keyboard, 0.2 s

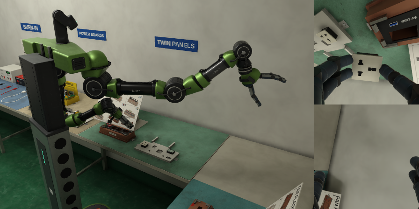R 498 464 1160, 81 58 -11, 58 -81 -8, 126, tips 0 -75 146, 12 73 146, -12 74 147. L -216 883 1668, 62 78 11, -35 15 93, 39, tips 0 28 145, 12 -28 147, -12 -28 147. Base. Camera 1831, -1 41 91, 100 2 0

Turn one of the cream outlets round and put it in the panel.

L> a22 w19 i7 e10 j8 x15
